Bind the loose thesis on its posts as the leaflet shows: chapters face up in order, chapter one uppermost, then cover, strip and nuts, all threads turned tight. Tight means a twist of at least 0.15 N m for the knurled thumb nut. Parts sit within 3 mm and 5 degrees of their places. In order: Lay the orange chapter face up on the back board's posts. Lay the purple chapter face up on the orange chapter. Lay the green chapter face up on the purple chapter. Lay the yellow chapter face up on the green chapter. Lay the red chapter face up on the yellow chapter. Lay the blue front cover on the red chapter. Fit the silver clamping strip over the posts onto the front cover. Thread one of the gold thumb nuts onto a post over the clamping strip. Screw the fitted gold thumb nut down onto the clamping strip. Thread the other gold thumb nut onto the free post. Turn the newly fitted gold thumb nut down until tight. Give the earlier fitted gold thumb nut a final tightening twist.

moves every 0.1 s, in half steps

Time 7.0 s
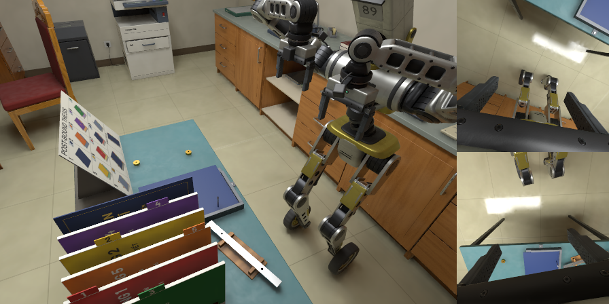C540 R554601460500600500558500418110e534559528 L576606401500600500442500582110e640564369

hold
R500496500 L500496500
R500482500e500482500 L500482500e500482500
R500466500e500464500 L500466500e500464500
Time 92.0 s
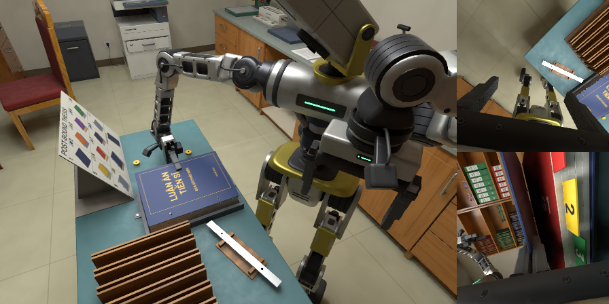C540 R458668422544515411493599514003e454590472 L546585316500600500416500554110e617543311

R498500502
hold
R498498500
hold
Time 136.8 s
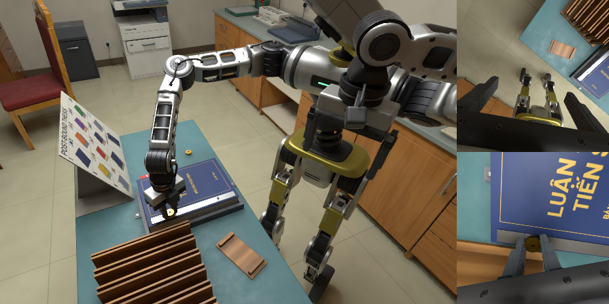C540 R457673379500600500576500565024e464586444 L551585343500600500422500563110e621543329

R500498500500618500500
R500498500500592500500e500492496
R500498500500546500500
hold
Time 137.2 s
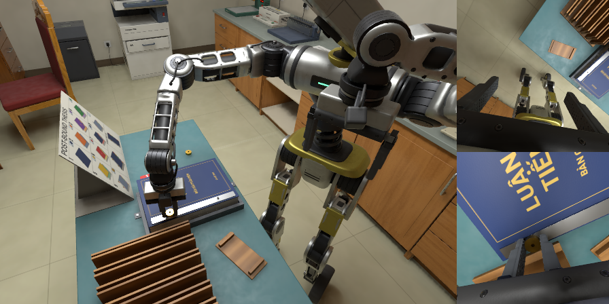C540 R457673379500600500598500518024e464586443 L551585343500600500422500563110e621543329

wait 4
R500496500
hold
hold
R500496500500500500511
hold
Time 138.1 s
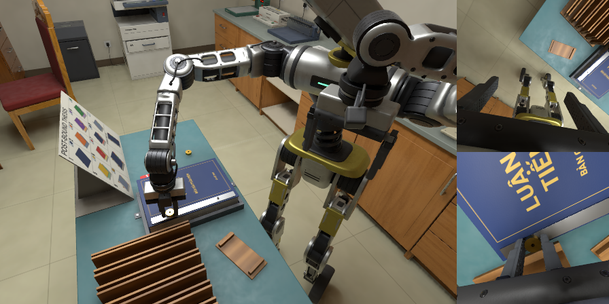C540 R457673379500600500598500518035e464585443 L551585343500600500422500563110e621543329

hold
R500502500
R500502500500474500500
R500502500500426500500
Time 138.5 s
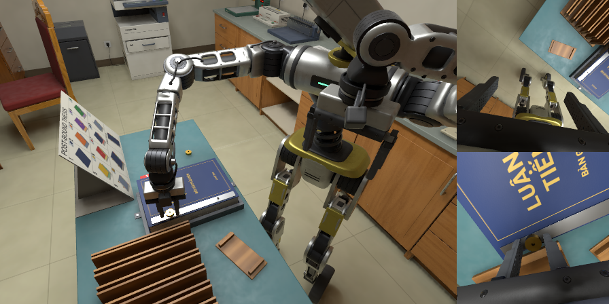C540 R457672379500600500597500525035e464585444 L551585343500600500422500563110e621543329

R500500500500394500500
R500500500500384500500
R500500500500382500500
R500502502500380500500
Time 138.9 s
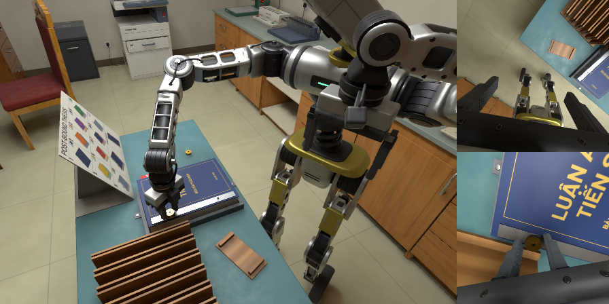C540 R457672379500600500547500588035e464587444 L551585343500600500422500563110e621543329

R500500500500380500500e500498498
R500500500500380500500
R500498498500382500500
R500500500500382500500
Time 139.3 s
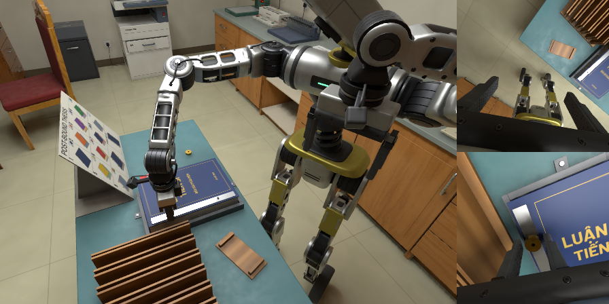C540 R457672379500600500461500592035e464587444 L552585343500600500422500563110e621543329

R500500500500382500500
R500500502500382500500
R500500500500380500500e500498500
R500500500500380500500
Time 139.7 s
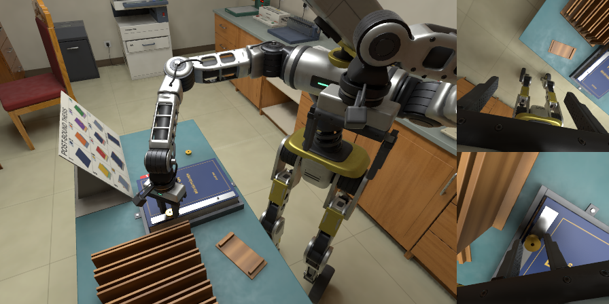C540 R457672379500600500404500528035e464588444 L551585343500600500422500563110e621543329

R500500498500382500500
R500500500500382498500
R500500500500380498500
R500500502500380500500
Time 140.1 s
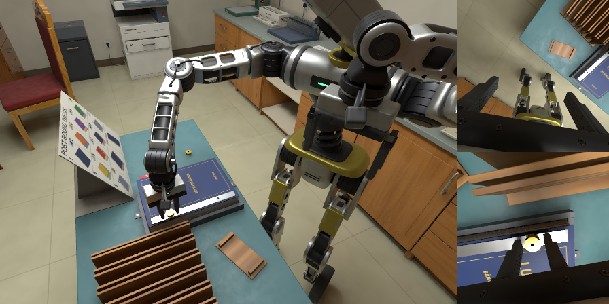C540 R457672379500600500418500443035e464588445 L551585343500600500422500563110e621543329

R500500502500382500500e500496502
R500500500500382500500
R500500498500382500500
R500502500500382500500
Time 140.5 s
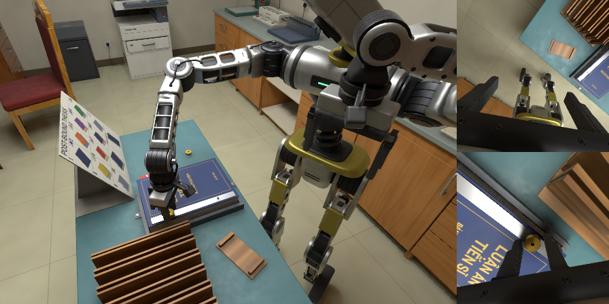C540 R457672379500600500492500400035e464588445 L551585343500600500422500563110e621543329

R500500500500380498500
R500500500500380498500
R500500500500382500500e500496498
R500500500500382500500
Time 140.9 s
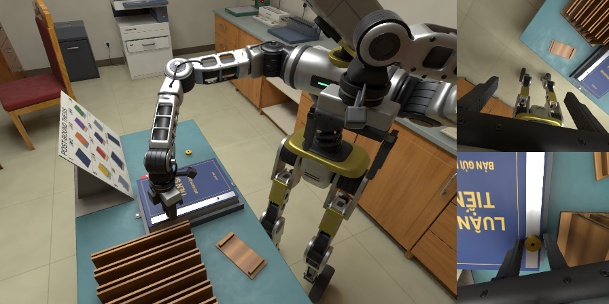C540 R457673379500600500572500430035e464589445 L551585343500600500422500563110e621543329

R500500500500408500500
R500500500500454500500
hold
hold
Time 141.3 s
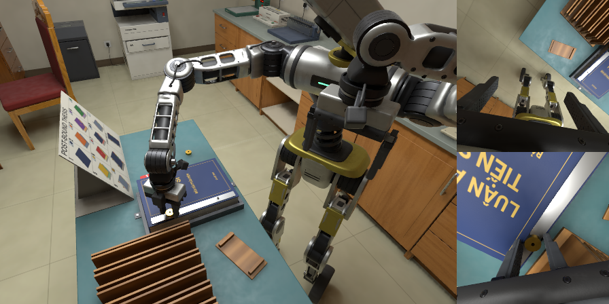C540 R457672379500600500594500467035e464589445 L551585343500600500422500563110e621543329

hold
hold
hold
R500502500
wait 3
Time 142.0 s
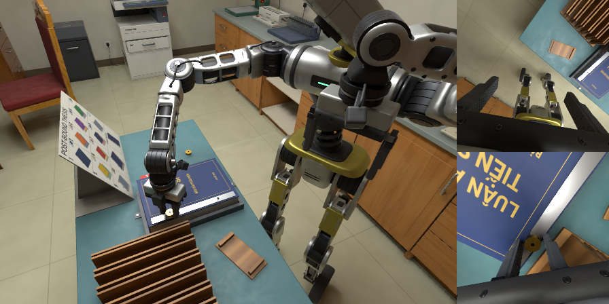C540 R457673379500600500594500466035e464589445 L551585343500600500422500563110e621543329

R500500500500500500465
hold
hold
hold
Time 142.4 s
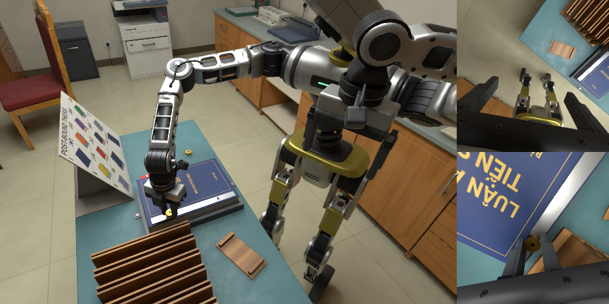C540 R457673379500600500594500466024e464589445 L551585343500600500422500563110e621543329

R500500500500526500500
R500500500500574500500
R500500500500606500500
R500500500500616500500e500492500
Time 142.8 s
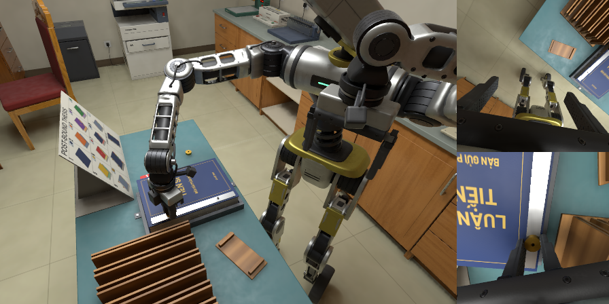C540 R457673379500600500561500421024e464589445 L551585343500600500422500563110e621543329

R500500500500620500500
R500500500500620500500
R500500500500618500500
R500500500500618500500
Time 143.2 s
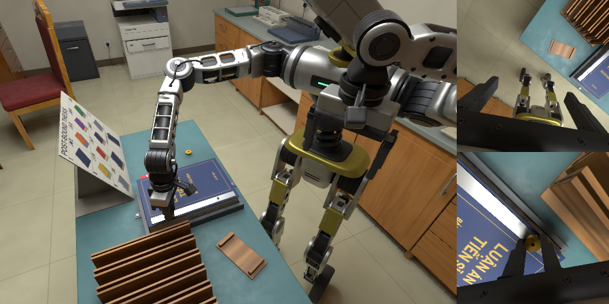C540 R457673379500600500477500403024e464588445 L551585343500600500422500563110e621543329

R500500500500620500500
R500500500500620500500e500492498
R500500500500620500500
R500500498502618500500
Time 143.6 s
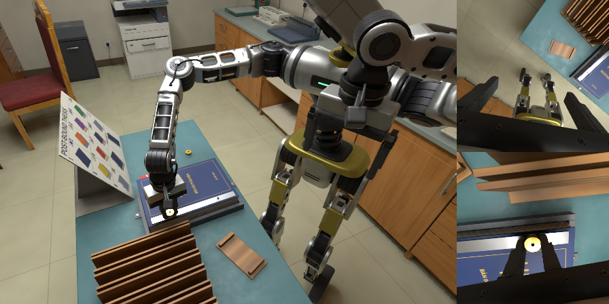C540 R457673379500600500410500457024e464588445 L552585343500600500422500563110e621543329

R500500498502618500500
R500500498500620500500
R500500498500620502500
R500500500500618502500
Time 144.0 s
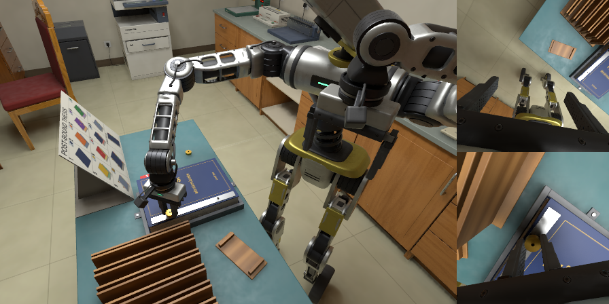C540 R457673379500600500409500543024e464588444 L551585343500600500422500563110e621543329

R500500500500618502500e500492498
R500500500500620500500
R500500500500620500500
R500500500500618500500
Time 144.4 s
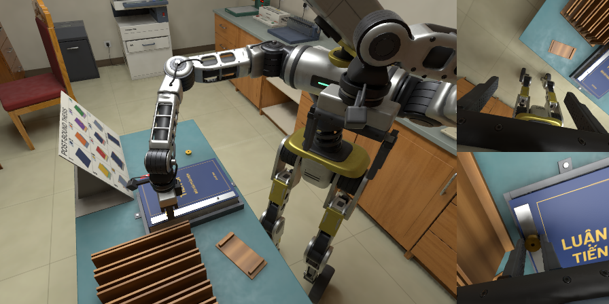C540 R457673379500600500476500597024e464587444 L551585343500600500422500563110e621543329

R500500500500618500500
R500500500500620500500
R500498500500620500500e500490498
R500498500500620500500
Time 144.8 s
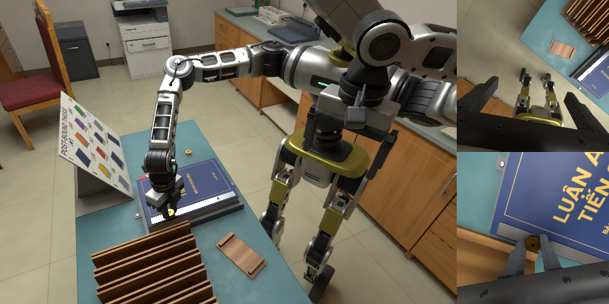C540 R457673379500600500560500580024e464587444 L551585343500600500422500563110e621543329

R500498500502618500500
R500498500502618500500
R500498500500592500500
R500498500500546500500
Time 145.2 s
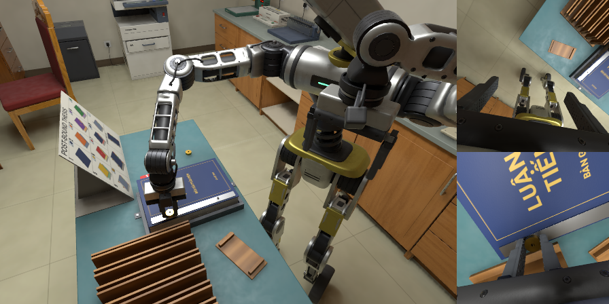C540 R457673379500600500598500519024e464586444 L551585343500600500422500563110e621543329

hold
hold
R500498500500500500500
hold
R500498500500500500511
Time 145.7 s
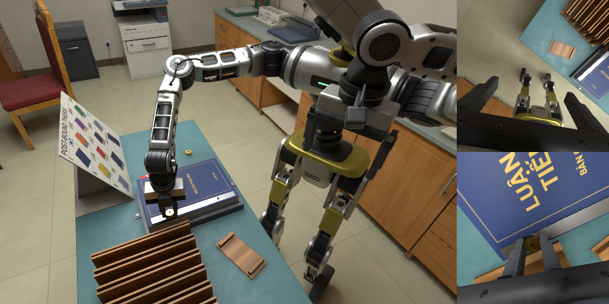C540 R457673379500600500598500517025e464586444 L551585343500600500422500563110e621543329

hold
hold
hold
R500502500500474500500
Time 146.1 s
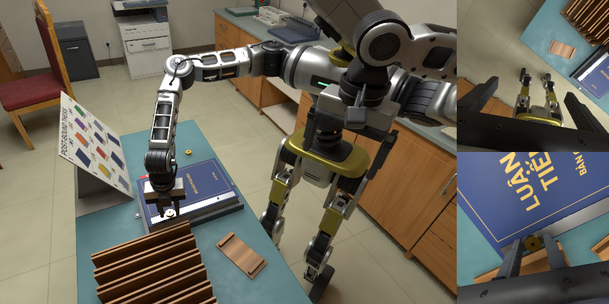C540 R457673379500600500598500519035e464586444 L551585343500600500422500563110e621543329

R500502500500426500500
R500500502500394500500
R500500502500384500500e500496500
R500500500500380500500
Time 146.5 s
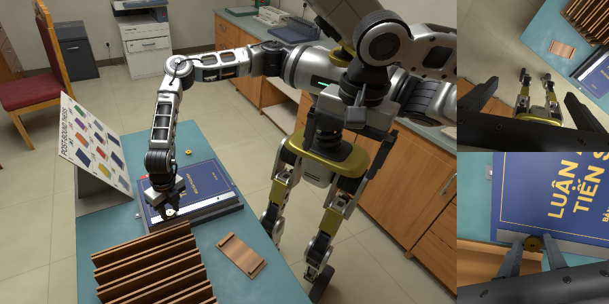C540 R457673379500600500557500582035e464586444 L551585343500600500422500563110e621543329

R500500498500380500500
R500500500500382500500
R498500500500382500500
R500500500500380500500
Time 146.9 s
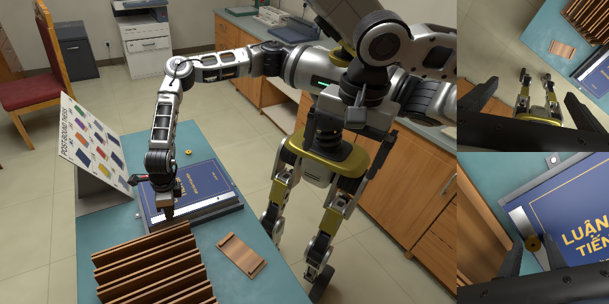C540 R457673379500600500472500596035e464587444 L551585343500600500422500563110e621543329

R500500500500380500500
R500500500500382500500
R500500500500382500500e500496500
R500500500500382500500
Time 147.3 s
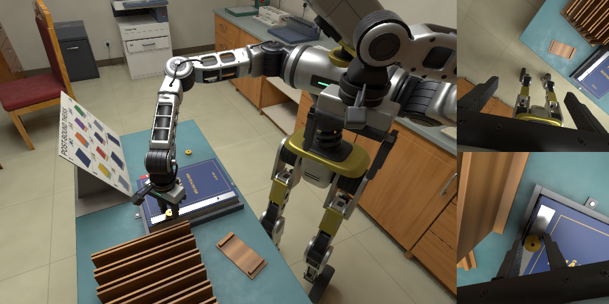C540 R457673379500600500408499539035e464588444 L551585343500600500422500563110e621543329

R500500500500380498500
R500500500500380498500
R500500500498382500500
R500500500500382500500
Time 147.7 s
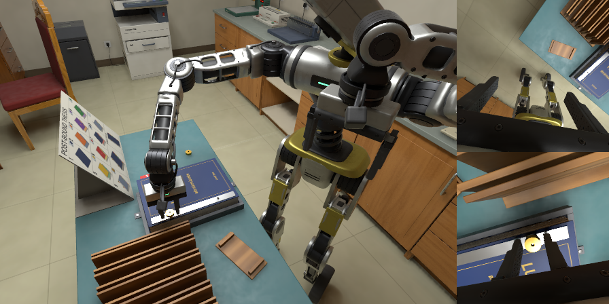C540 R457673379500600500412500453035e464588445 L551585343500600500422500563110e621543329

R500500500500382500500e500498500
R500500500500382500500
R500500500500380500500
R500500500500380498500
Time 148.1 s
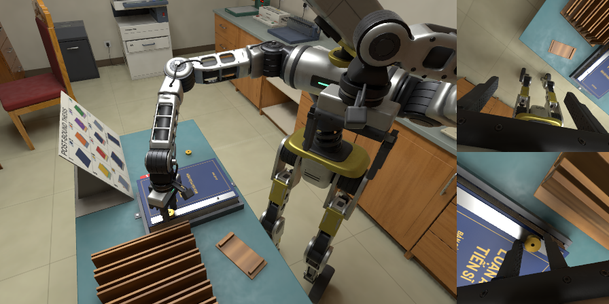C540 R457673379500600500481500402035e464588445 L551585343500600500422500563110e621543329

R500500500500382498500
R500500500500382500500e500496498
R500500500500380500500
R500500500500380500500
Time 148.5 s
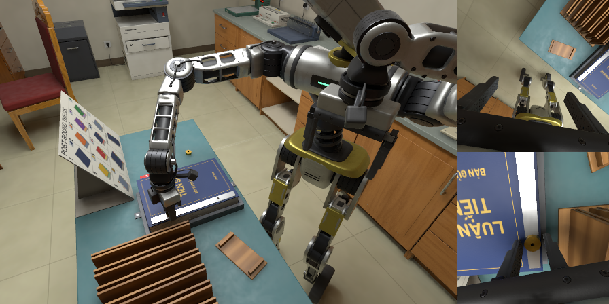C540 R457673379500600500564500423035e464588445 L551585343500600500422500563110e621543329

R500500500500382500500
R500500500500408500500
R500500500500454500500
hold
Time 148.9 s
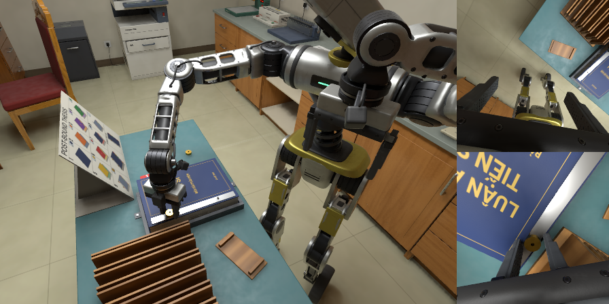C540 R457673379500600500594500466035e464589445 L551585343500600500422500563110e621543329

hold
R500500500500502500465
hold
hold
hold
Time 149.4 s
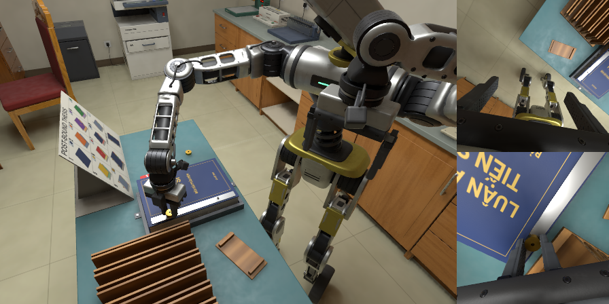C540 R457673379500600500594500466024e464589445 L551585343500600500422500563110e621543329

R500500500500508500500
R500500500500548500500
R500500500500590500500
R500500500500610500500e500492500
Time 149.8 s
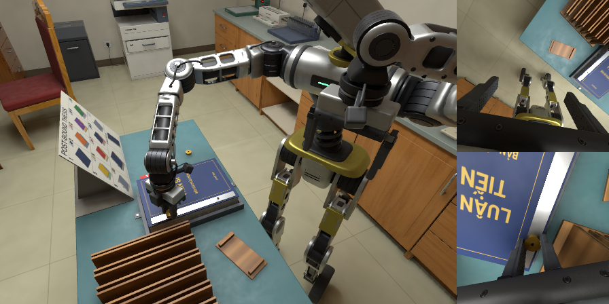C540 R457673379500600500577500436024e464589445 L551585343500600500422500563110e621543329

R500500500500614500500
R500500500500614500500
R500500500500614500500
R500500500500616500500
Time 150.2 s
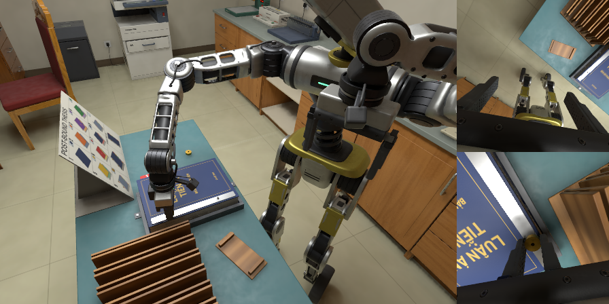C540 R457673379500600500503500400024e464589445 L551585343500600500422500563110e621543329

R500500500500616500500
R500500500500616500500e500492498
R500500500500616500500
R500500498500616500500
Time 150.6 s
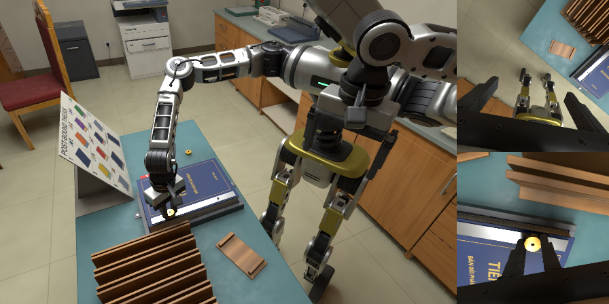C540 R457673379500600500426500433024e464588445 L552585343500600500422500563110e621543329

R500500498500616500500
R500500498500616500500
R500500498500616500500
R500500498500616500500
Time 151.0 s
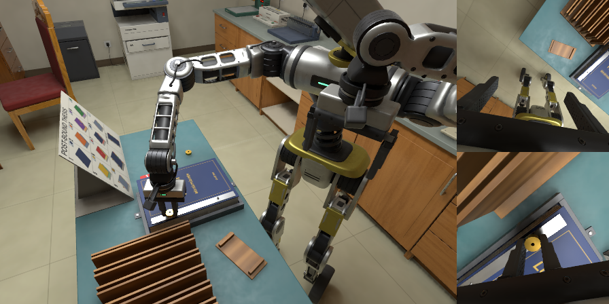C540 R457673379500600500401500512024e464588445 L551585343500600500422500563110e621543329

R500500498500616500500e501494494
R500500498500616500500
R500500498500616500500
R500500500500616500500
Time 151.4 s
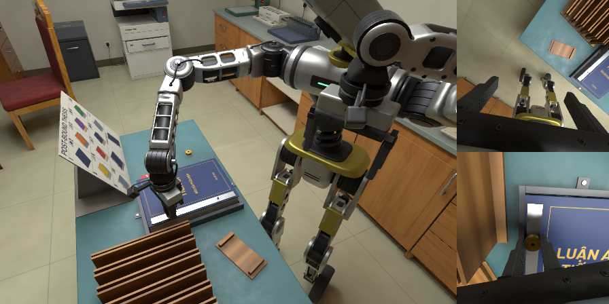C540 R457673379500600500443500582024e464587444 L552585343500600500422500563110e621543329

R500500500500618500500
R500500500500618500500e500494496
R500500500500618500500
R498500500502618500500
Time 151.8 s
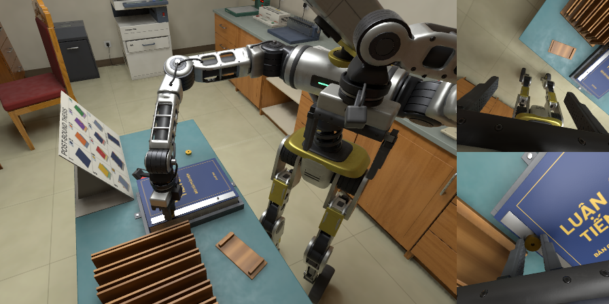C540 R457673379500600500525500597025e464587444 L551585343500600500422500563110e621543329

R500500500502612500500
R500500500500594500500
R500500500500570500500
R500500500500540500500
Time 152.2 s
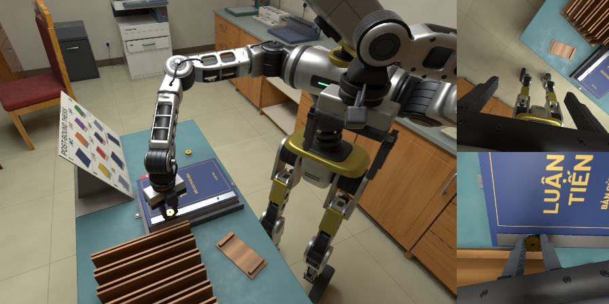C540 R457673379500600500580500560025e464587444 L551585343500600500422500563110e621543329

hold
hold
hold
R500500500500502500517
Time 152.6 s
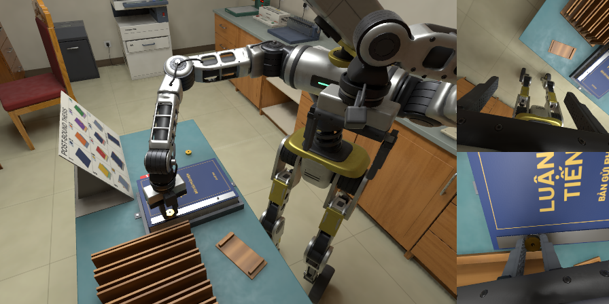C540 R457673379500600500584500554024e464587444 L551585343500600500422500563110e621543329

hold
hold
hold
R500484502500498500500
